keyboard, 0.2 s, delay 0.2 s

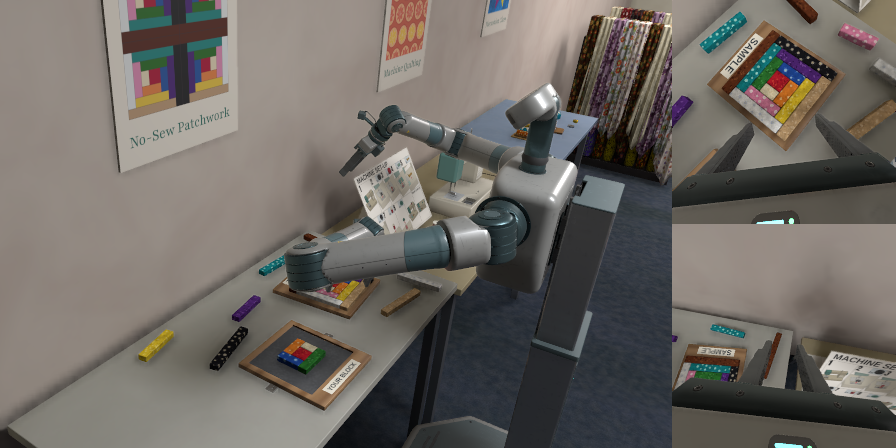R 92 793 1956, -50 82 28, 49 0 87, 45. L 103 1014 1569, -14 91 38, 94 0 34, 114. Base. Camera 1106, 3 46 89, 100 -7 0

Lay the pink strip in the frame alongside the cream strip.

L> d21 f1 w44 e7
